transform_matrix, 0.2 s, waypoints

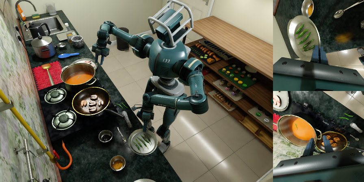R 384 -329 1206, 26 -9 -96, -41 89 -19, 30. L 458 204 1011, 46 31 -83, -67 -49 -56, 4. Base. Camera 920 595 1992, -49 -49 -72, -71 70 0
right matrix: -0.878 -0.405 0.255 0.384 -0.438 0.895 -0.086 -0.329 -0.193 -0.188 -0.963 1.206; gripper: 0.030
left matrix: 0.577 -0.674 0.462 0.458 -0.817 -0.485 0.312 0.204 0.014 -0.557 -0.830 1.011; gripper: 0.004
base: 0.000 0.000 0.000

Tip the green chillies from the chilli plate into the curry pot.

right matrix: -0.878 -0.405 0.255 0.385 -0.438 0.895 -0.087 -0.329 -0.193 -0.188 -0.963 1.206
left matrix: 0.577 -0.676 0.458 0.458 -0.816 -0.485 0.314 0.203 0.010 -0.555 -0.832 1.017; gripper: 0.000
